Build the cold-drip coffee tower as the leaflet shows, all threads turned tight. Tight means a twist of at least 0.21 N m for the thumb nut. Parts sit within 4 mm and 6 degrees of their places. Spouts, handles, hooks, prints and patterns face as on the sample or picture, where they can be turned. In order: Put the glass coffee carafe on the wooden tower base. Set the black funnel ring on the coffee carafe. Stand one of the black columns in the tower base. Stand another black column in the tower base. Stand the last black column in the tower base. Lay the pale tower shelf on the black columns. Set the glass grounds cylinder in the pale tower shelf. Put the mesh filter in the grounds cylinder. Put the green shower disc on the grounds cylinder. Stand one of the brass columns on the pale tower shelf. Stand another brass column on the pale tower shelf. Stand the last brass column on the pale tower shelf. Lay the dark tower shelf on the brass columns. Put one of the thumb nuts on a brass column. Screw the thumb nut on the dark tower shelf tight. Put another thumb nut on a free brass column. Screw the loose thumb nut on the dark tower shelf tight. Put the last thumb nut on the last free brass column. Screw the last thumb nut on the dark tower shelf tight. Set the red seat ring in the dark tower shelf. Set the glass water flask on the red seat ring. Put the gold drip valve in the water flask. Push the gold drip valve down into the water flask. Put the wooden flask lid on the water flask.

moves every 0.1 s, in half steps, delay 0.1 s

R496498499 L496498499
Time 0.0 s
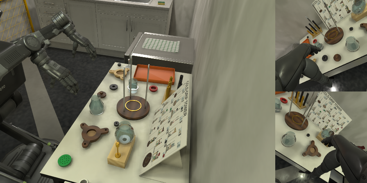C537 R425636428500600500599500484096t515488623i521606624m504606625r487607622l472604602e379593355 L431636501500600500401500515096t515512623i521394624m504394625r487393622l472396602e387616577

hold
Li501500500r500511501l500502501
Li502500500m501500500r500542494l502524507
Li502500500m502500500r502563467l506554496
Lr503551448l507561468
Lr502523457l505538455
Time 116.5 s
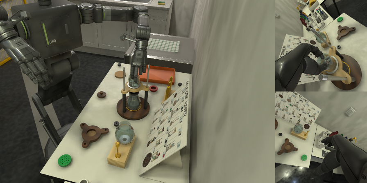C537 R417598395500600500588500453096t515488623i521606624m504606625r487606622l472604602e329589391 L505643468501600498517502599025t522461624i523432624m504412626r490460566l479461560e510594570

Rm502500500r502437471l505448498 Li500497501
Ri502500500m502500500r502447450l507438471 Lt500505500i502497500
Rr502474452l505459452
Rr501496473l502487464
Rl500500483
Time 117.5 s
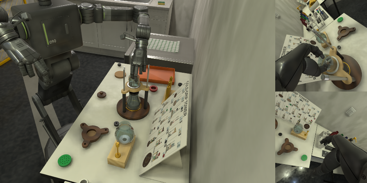C537 R418602394500600500588500453086t515496624i524595626m506598625r490540566l479539560e328591391 L505639468501600498516502599031t522466624i524430624m504412626r490460566l479461560e510592570

R510582484t500502500 L499402502500498500500i498502500
R506558489t500513501i499492501m500495500r500500499l500500498 L499430502i498501501
Rt500503500i500498500m500497500r500501500l501500500 L499472502
Rt500511501i500495501m500494500r500500499l500500499
R501498503t500496500i500503500m500501500r500500501l500500501 L501498503
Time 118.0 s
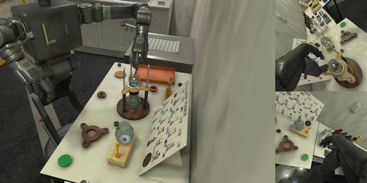C537 R419615391500600500589500454071t515505625i523590626m506592625r490540566l479539559e325595393 L505624468501600498516502599030t523466624i522432626m504412626r490460566l479461560e510588569

R504518500 L501476503
R509546493t500494499i500503499 L502444505500498500500
R510574484500498500500 L507420509501496498500
R511588481 L514416514501492498500
R511594481 L526438522502488501500
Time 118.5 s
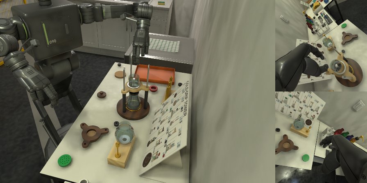C537 R422626389500600500589501455076t515501624i524592625m506592625r490540566l479539560e324599393 L507612469501600498514502599030t523466624i522432626m504412626r490460566l479461560e510584569

R511596481 L538472531501482503500
R512596479498498499500 L555504542501474503500
R513596481 L570526552500468504500e487506546
R513598481498496499500 L577542558500464504500
R511598481 L573548561499462504500
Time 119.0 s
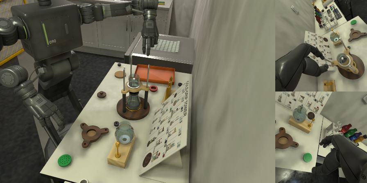C537 R425652383500600500590500456076t515501624i524592625m506592625r490540566l479539560e325606394 L521610479499600499492501600030t523466624i522432626m504412626r490460566l479461560e507584578

R512596479500498500500 L566562558499462502500
R512596479500498500500 L557574553502464501500
R512594479 L550580548503464499500
R509590480498498499500 L544580544501466496500
R507572486 L534566536502472494500
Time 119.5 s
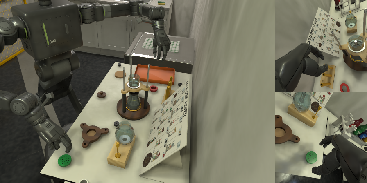C537 R429678377499600500591501458076t515501624i524592625m506592625r490540566l479539560e330616395 L537629493498600499459500591030t523466624i522432626m504412626r490460566l479461560e502590590

R503552491501498498500 L523544525501478496500
R502528494 L510522514501486498500
L502506507
hold
hold
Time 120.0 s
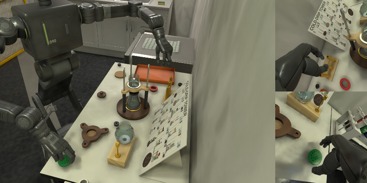C537 R430688375500600500591500459076t515501624i524592625m506592625r490540566l479539560e332619396 L541638498500600500447500585030t523466624i522432626m504412626r490460566l479461560e501591592

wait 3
R498498499 L499496497
hold
L498498499
R498498499
hold
hold
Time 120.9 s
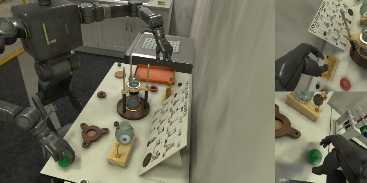C537 R430688375500600500591500459076t515501624i524592625m506592625r490540566l479539560e332619396 L541637498500600500447500585030t523466624i522432626m504412626r490460566l479461560e501591592

R498510499
R498526499
R499536502
R499534502
R497524501
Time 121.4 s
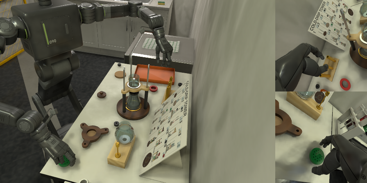C537 R430694375500600500591500459076t515501624i524592625m506592625r490540566l479539560e334622397 L541637498500600500447500585030t523466624i522432626m504412626r490460566l479461560e501591592

hold
R499500502498500499500
hold
hold
Rt501510500i498493500m498494499
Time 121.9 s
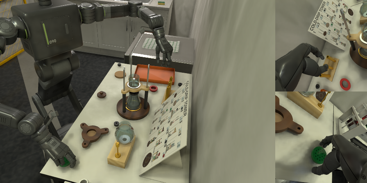C537 R430696375500600500591500459076t515501624i524592625m506592625r490540566l479539560e334623397 L541637498500600500447500585030t523466624i522432626m504412626r490460566l479461560e501591592

Rt502514501m497495501
Rt502514501i501495501m497495501
Rt501510500i502493500m499493499
Ri502493500m500493499
Rm500494499
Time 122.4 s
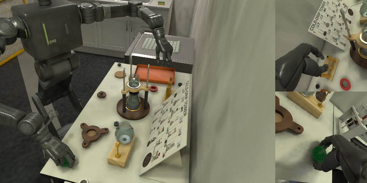C537 R430696375500600500591500459053t517515625i524584626m503583625r490540566l479539560e334623397 L541637498500600500447500585030t523466624i522432626m504412626r490460566l479461560e501591592

Ri500493500m500494499
Rt500505500m500494499
hold
Rt501507500m500497500
R498498499i499497499
